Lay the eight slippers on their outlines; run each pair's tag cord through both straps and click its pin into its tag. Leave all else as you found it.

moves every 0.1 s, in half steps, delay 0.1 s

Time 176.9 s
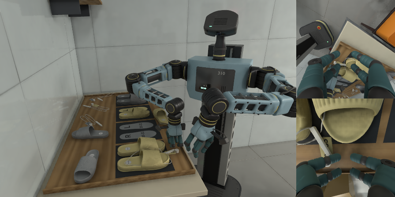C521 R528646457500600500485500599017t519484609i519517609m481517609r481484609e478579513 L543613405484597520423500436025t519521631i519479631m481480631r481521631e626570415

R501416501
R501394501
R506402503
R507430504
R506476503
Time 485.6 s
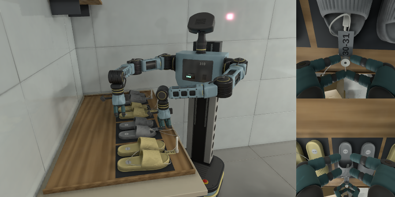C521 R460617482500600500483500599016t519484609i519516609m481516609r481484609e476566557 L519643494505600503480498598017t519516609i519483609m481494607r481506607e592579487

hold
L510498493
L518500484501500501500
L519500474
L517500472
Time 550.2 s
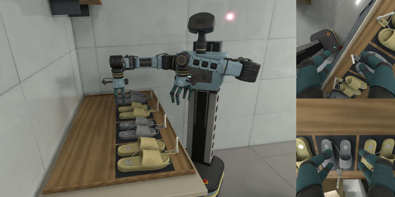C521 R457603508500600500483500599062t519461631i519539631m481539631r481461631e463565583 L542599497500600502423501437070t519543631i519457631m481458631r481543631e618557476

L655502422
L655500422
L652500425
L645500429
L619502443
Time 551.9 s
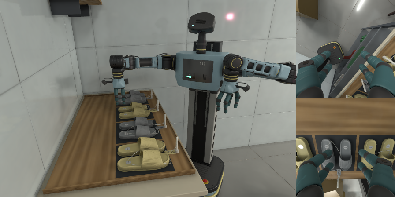C521 R457603508500600500483500599062t519461631i519539631m481539631r481461631e463565583 L593599470500600500423500437070t519543631i519457631m481458631r481543631e666563483

hold
R499504527t500496501i500505500m500504500r500496500
R495514554
R491524592
R487534619
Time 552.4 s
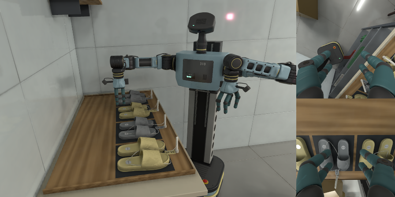C521 R456604513500600500483500599068t519457631i519542631m481542631r481458631e462565586 L593600470500600500423500437070t519543631i519457631m481458631r481543631e666563483

R486538637
R485542647
R485542650501502499500
R485542650
R488542647
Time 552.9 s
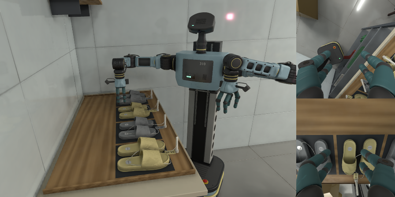C521 R453613541499600499483500599070t519457632i519543631m481543631r481457631e462568614 L593599470500600500423500437070t519543631i519457631m481458631r481543631e666563483

R488540639
R492532615
R493522585
R496512550
hold
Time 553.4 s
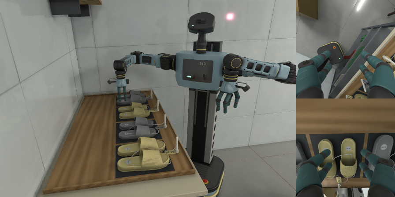C521 R450620566500600500484500599070t519457632i519543631m481543631r481457631e472566638 L593599470500600500423500437070t519543631i519457631m481458631r481543631e666563483

hold
hold
hold
R501518504
R499540507
R499568507
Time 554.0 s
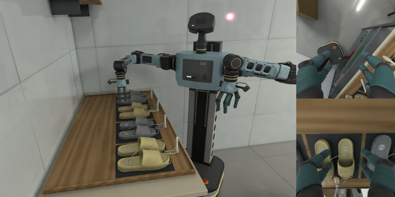C521 R450622568500600500484500599070t519457632i519543631m481543631r481457631e474565640 L593599470500600500423500437070t519543631i519457631m481458631r481543631e666563483

R499586507e496508499
R500588506e494510492
R501578504
R503560503
R501544501
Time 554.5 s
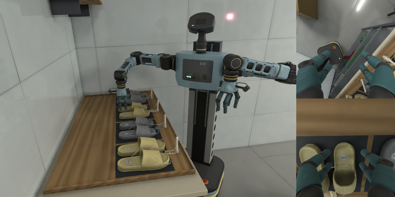C521 R450639569501600501484499599070t519457632i519543631m481543631r481457631e473566639 L593599470500600500423500437070t519543631i519457631m481458631r481543631e666563483

R501526501
hold
hold
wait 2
Rt500511500i500488500m500488500r500512500
hold
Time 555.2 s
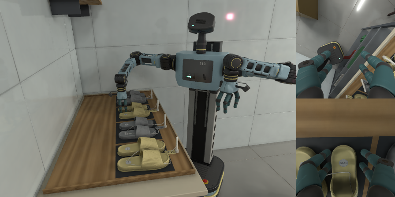C521 R450643569500600500484500599070t519457632i519543631m481543631r481457631e472567639 L593599470500600500423500437070t519543631i519457631m481458631r481543631e666563483

Rt500511500i500488500m500488500r500512500
Rt500512500i500488500m500501500r500499500
Rt500501499i500498500m500497499r500503499
Rt500504498i500493498m500489498r500511498
Rt500508497i500484496m500479496r500520496
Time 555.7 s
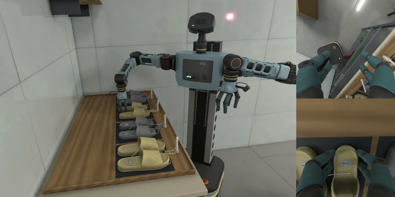C521 R450643569500600500484500599046t519470632i519532631m481537631r481463631e472567639 L593599470500600500423500437070t519543631i519457631m481458631r481543631e666563483

Rt500512497i500481495m500477495r500522495
Rr500522496
Ri500483496
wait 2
R506486503499500501500
R509478503
R510488504
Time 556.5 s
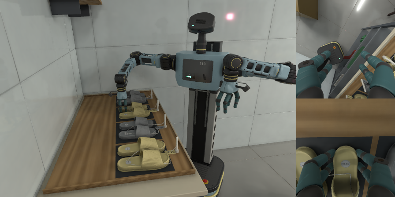C521 R450643569500600500484500599043t519470630i519530630m481534631r481465631e472567639 L593599470500600500423500437070t519543631i519457631m481458631r481543631e666563483

R507504504
R504512504
hold
hold
hold
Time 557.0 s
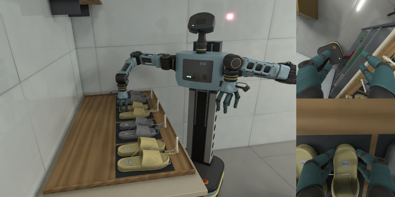C521 R451642569500600500484500599043t519471630i519530630m481534631r481465631e473566640 L593599470500600500423500437070t519543631i519457631m481458631r481543631e666563483

hold
Rt500505499i500491498m500489498r500511498
Rt500499500i500501500m500499500r500501500
Rt500498500i500502500m500502500r500498500
Rt500496500i500504500m500504500r500496500
Rt500490500i500510500m500508500r500492500
Rt500490500m500508500r500492500
Rt500493500m500503500r500496500
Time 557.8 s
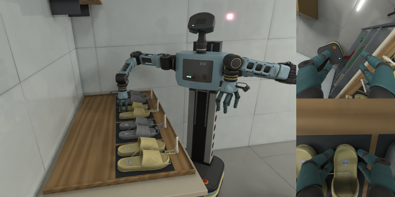C521 R451643569500600500484500599057t519463630i519536631m481540631r481459631e473566640 L593599470500600500423500437070t519543631i519457631m481458631r481543631e666563483

Rr500501500
Rt499500501m500498500
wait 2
R500474500
R501448499
R498420493
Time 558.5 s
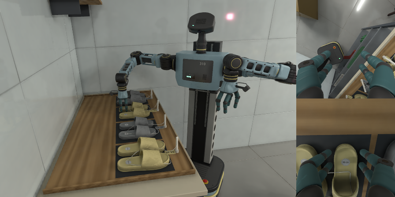C521 R451641569500600500484500599066t518459631i519541631m481541631r481458631e473566640 L593599470500600500423500437070t519543631i519457631m481458631r481543631e666563483

R494404483i500500501
R485388463
R477372447
R474364435
R472364434
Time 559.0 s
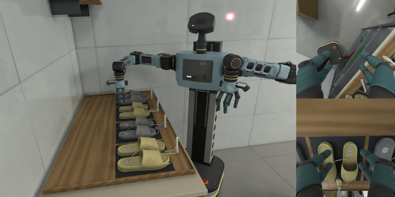C521 R448619563499600500484500599066t518459631i519541631m481541631r481458631e472566637 L593599470500600500423500437070t519543631i519457631m481458631r481543631e666563483

R478386442
R485412458
R493448476
R497474489
hold
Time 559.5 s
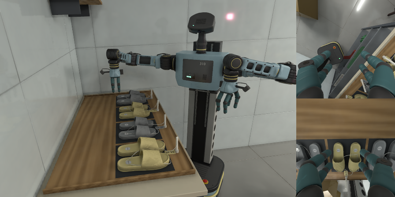C521 R443599553500600500484500599066t518459631i519541631m481541631r481458631e465566624 L593599470500600500423500437070t519543631i519457631m481458631r481543631e666563483

hold
hold
hold
hold
hold
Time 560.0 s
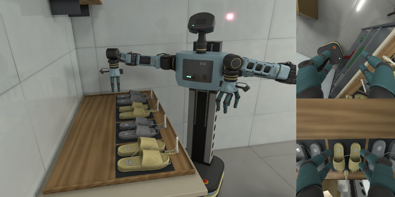C521 R443599553500600500484500599066t518459631i519541631m481541631r481458631e465566623 L593599470500600500423500437070t519543631i519457631m481458631r481543631e666563483

hold
hold
hold
hold
hold
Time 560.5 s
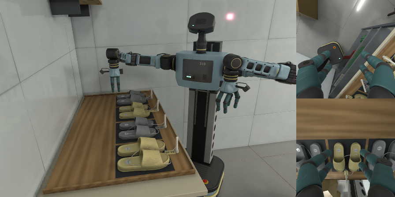C521 R443599553500600500484500599066t518459631i519541631m481541631r481458631e465566623 L593599470500600500423500437070t519543631i519457631m481458631r481543631e666563483

done
